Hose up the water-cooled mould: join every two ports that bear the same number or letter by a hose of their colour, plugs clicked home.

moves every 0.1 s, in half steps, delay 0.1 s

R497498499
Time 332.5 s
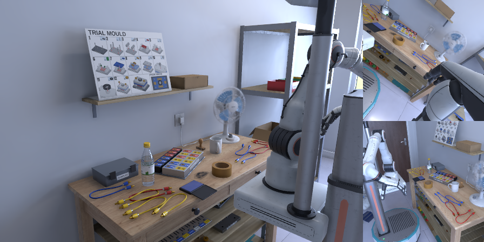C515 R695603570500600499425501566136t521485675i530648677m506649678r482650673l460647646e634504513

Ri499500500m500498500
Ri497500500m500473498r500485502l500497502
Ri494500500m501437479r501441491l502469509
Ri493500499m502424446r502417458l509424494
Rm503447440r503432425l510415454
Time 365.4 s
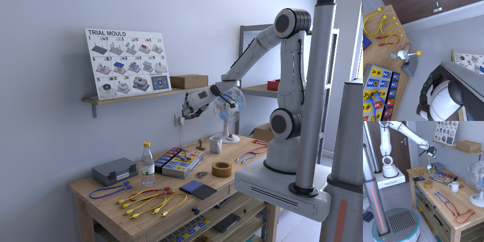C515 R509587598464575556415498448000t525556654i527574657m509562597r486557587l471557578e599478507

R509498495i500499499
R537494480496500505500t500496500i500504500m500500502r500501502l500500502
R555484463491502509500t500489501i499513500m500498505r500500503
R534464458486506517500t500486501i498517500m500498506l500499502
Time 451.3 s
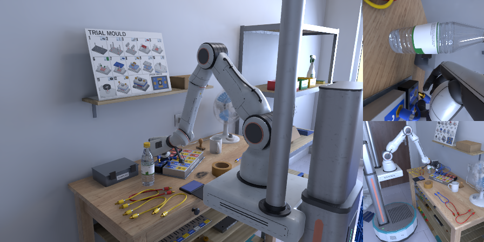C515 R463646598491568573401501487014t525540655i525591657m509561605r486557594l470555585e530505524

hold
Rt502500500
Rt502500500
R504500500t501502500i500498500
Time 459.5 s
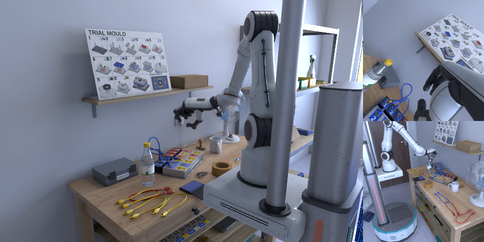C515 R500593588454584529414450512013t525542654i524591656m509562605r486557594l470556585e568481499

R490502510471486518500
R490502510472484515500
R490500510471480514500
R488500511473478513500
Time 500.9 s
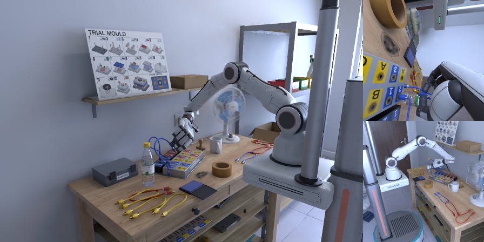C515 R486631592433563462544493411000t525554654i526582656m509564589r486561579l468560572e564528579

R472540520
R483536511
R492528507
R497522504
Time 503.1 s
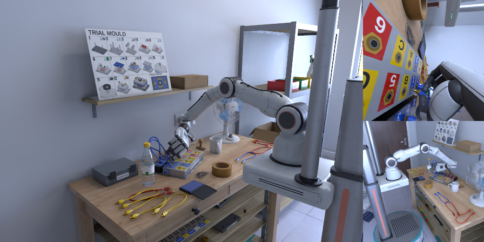C515 R480644597429559462544495410000t525553654i527582657m509564588r486561579l468559571e561544584

R505510502
R506508503
R508504502
R511502503t503515493i502486492m500500501l501500501
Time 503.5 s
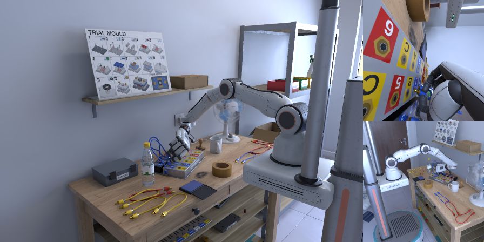C515 R481646598429559461545495411000t525553654i527582657m509564588r486561579l468559571e561546585

R515502506t504518491i503483490r500500501
R515504506t504521489i503480488
R515504506t505523487i504477486
R515504506t506526484i502474482
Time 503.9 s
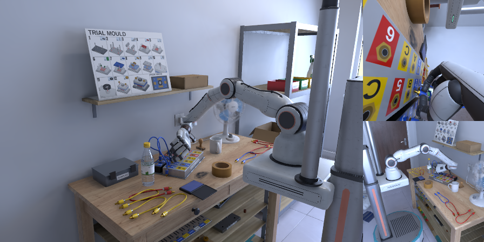C515 R482646599429559461544495411000t524554654i530583657m509564589r486561579l469559572e562545585

R516502507t508528482i501471479
R514502504i506472480
R511500503t506530481i507470480
hold
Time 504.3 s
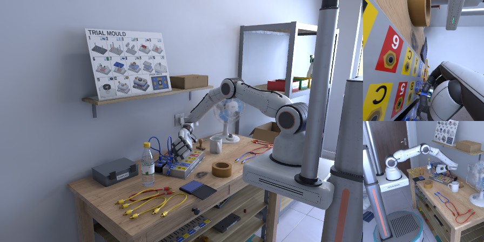C515 R484647600429558462544495411000t524554654i525583657m509564589r486561580l469559572e563545586

hold
hold
hold
hold
hold
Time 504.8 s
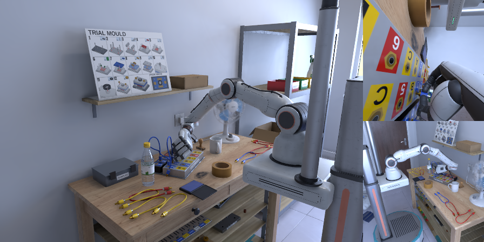C515 R485647600429558461544495411000t523554654i525583657m509564589r486561580l469559572e563545586

hold
hold
hold
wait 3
R504502500
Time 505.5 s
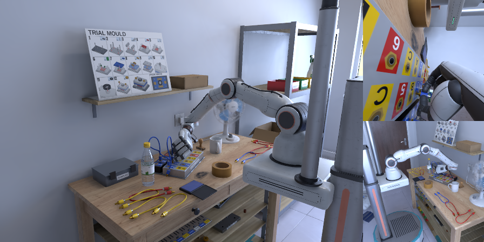C515 R485647600429558461544495411000t523554654i525583658m509564589r486561580l469559572e563545586

R504506498
R504508498
R504508500
hold
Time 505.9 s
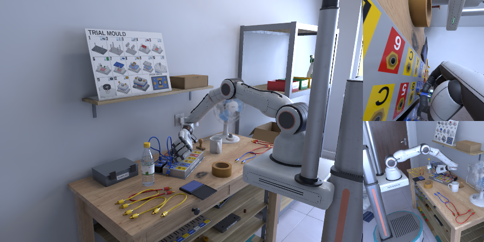C515 R485647600429559461544495411000t523554654i525583657m509564589r486561580l469559572e563546586

R504504500
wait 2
R504500498t506529482i507470480m500500501
R502498499t504517490i504481488m500499506r500498503l501499502
Rt502500498i501497496m500500510r500498505l501497507
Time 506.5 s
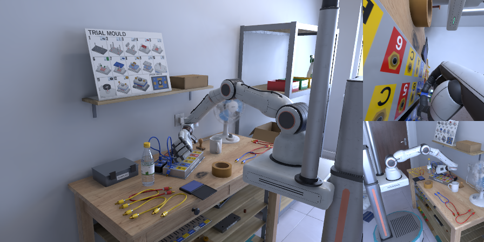C515 R485648600429559461544495411000t523554654i525583658m509564589r486561580l469559572e562546586

Rt502491501i500505499m500498513r500498509l501497511
R502498499t501490501i499506500r500498506l501498510
Rt501491501i499506501m500499505r500499503l501499508
R498488496503500501500t500497500i499502500m500500503r500500503
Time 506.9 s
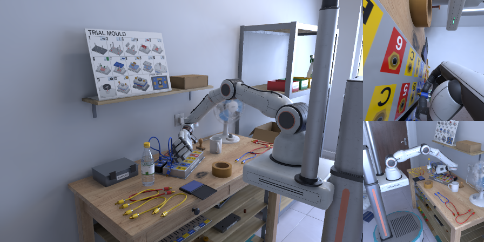C515 R485648600429559461544495411008t524546655i525588657m509561603r486558589l470555584e562546586

R496480493505500502500r500500503l501500503
R493478492506500503500i500499500r500500503
R496482493505500502500t500501500r500500502l500500499
R498488496r500499502l500500498
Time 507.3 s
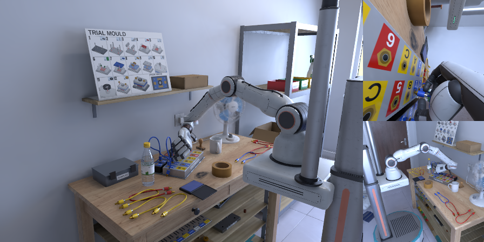C515 R484645599428559463544498410010t525544655i525589657m509561605r486558592l470555588e562542585

Rr500499502l500500498
Rl500500498
hold
R501498497t500502500i501497500
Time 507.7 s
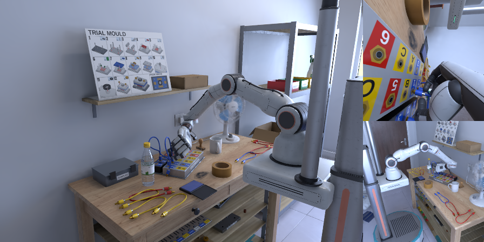C515 R483644599428559464544500410009t525545655i525589657m509561605r486557594l470555585e562540584

R498498496501500502500t500505500i501495500
R497498495i501495500
Ri500495500
Rt499503500i500495500
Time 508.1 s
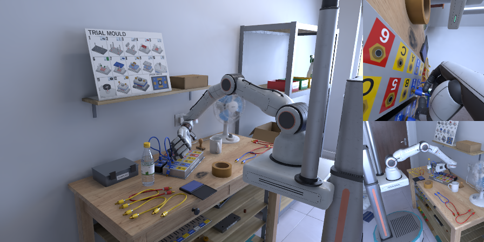C515 R483644598428559464544500410003t525549655i526585657m509561605r486557594l469555585e562540584

Rt500503500i500499500
Rt500503500i500500499
R500498500t500504500
Rt501503498i501494498m500500499r500501499
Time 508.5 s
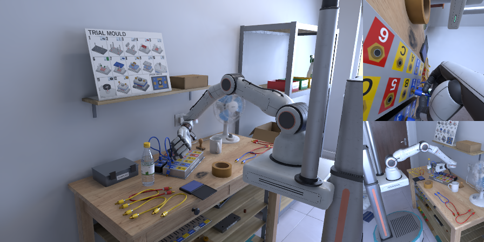C515 R483644598428559464544500410000t524552655i526583657m509561605r486557594l469555585e562540584

Rt501510494i502487494m500500496r500500496l501501497
Rt502513493i503484492m500499495r500500496l501501496
R503502501m500500495r500500496
R504506503t502515492i503484491m500500495r500500496l501501496
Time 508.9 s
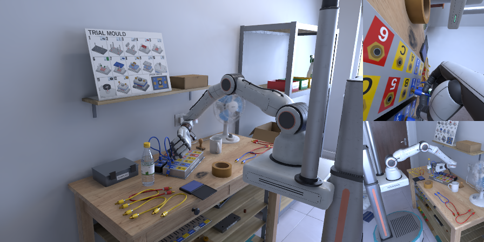C515 R482643598428559464544500410000t525554653i526580656m509561602r486557591l470556582e562540584

R505512504t503518490i504481489m500500495r500500496
R506518506t503521489i505478488m500500496r500501496l501501497
R507522505t503523487i505476486m500500496r500501496l500501497
R507526505t504526485i506473483m500500496r499501496l500501497
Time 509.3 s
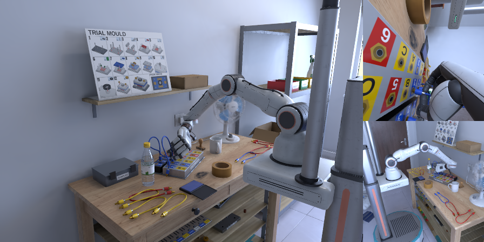C515 R483644599428559464544500410000t525556653i526580655m509561596r486557586l470557578e562541584

R507528505t504527484i506471482m500501496r499501496l500501497
R507532505m500501497l500501497
R507534505m500502498r500502498
hold
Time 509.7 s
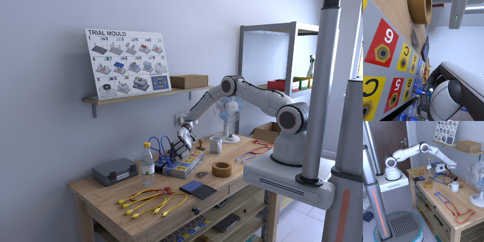C515 R483645599428559465544500410000t524557653i526581655m509562591r486558581l469559574e562542584

Rm500501499r500502499
hold
R509532504
R506524503
R505516502
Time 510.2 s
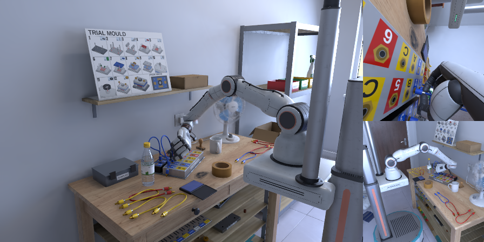C515 R483645599428560465544500410000t524557653i526581656m509564589r486560580l469559573e562542584

R503508501
R503500501
R503496501
R504494503
